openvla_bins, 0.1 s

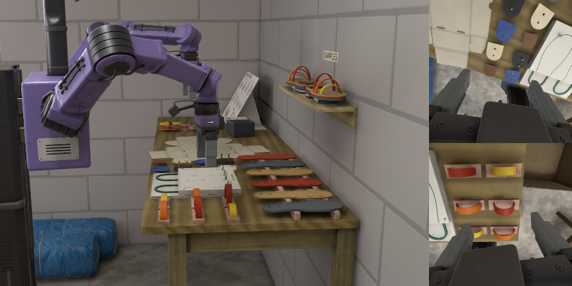R -22 40 1452, 0 98 22, 24 21 -95, 94. L -95 -182 1973, 0 98 21, 24 21 -95, 94. Base. Camera 520, 0 -98 -21

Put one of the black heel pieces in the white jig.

128 128 128 128 128 128 255 128 128 128 128 128 128 255 131 128 128
